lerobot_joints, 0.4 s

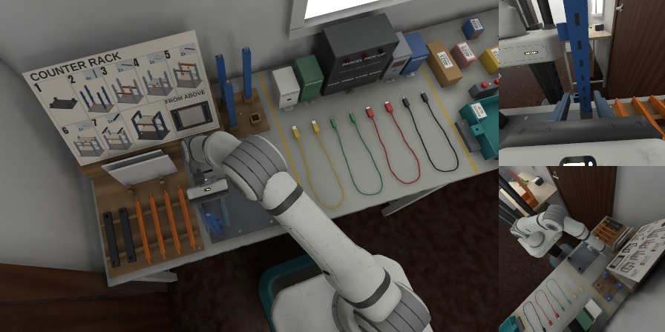R joints -25 64 85 28 97 15, 391 272 889, -94 7 -35, 7 100 0, 45. Torso joints 553. Camera 206 235 1894, 30 -10 -95, -35 -94 -1
{"j1.pos": -25.5, "j2.pos": 63.7, "j3.pos": 85.4, "j4.pos": 27.8, "j5.pos": 96.8, "j6.pos": 15.0, "grip.pos": 41, "t1.pos": 552.7}

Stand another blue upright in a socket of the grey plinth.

{"j1.pos": -25.5, "j2.pos": 63.7, "j3.pos": 85.4, "j4.pos": 27.8, "j5.pos": 96.8, "j6.pos": 15.0, "grip.pos": 50, "t1.pos": 552.7}
